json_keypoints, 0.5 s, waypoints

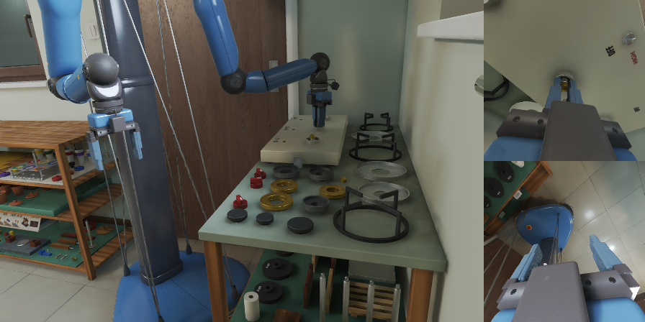R 215 -220 129, 0 0 -100, 0 -100 0, 94. L 295 541 77, 0 0 -100, -94 34 0, 16. Base. Camera 1044 -543 384, -70 63 -32, 68 73 -7
{"right": {"points": [215.4, -219.6, 248.8, 215.3, -162.7, 128.8, 215.3, -276.7, 128.9]}, "left": {"points": [294.9, 541.4, 197.4, 277.8, 546.9, 77.4, 311.7, 534.8, 77.4]}, "base": [0.0, 0.0, 0.000]}

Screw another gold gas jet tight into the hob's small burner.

{"right": {"points": [215.4, -219.8, 249.0, 215.4, -162.8, 129.0, 215.4, -276.8, 129.0]}, "left": {"points": [295.1, 541.5, 199.3, 273.0, 545.0, 79.3, 317.0, 537.3, 79.3]}, "base": [0.1, 0.0, 0.000]}
